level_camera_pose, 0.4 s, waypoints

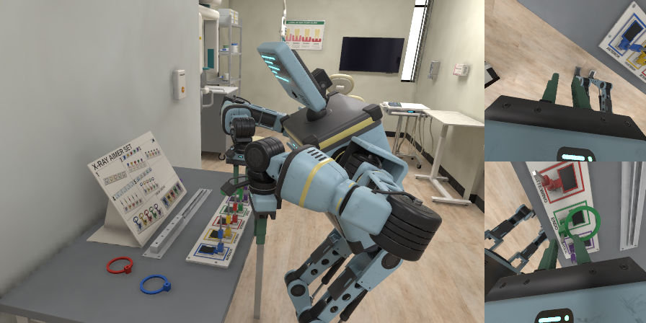R 11 476 1114, 0 100 0, -95 -1 30, 30. L 53 434 690, -1 100 0, -11 0 99, 26. Base. Camera 605, 1 33 94, 100 -3 0
R503619529500600500405499530030 L513609422499600500489500599026 B500500500

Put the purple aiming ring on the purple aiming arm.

R490611555500600500429500570030 L513608423
